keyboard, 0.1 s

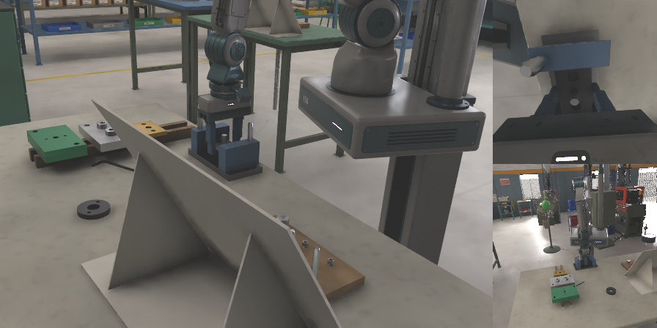R -37 431 1079, 0 100 0, -82 0 -57, 56. Base. Camera 1294, 1 40 92, 100 -3 0

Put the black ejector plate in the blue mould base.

> f4 w1 x12
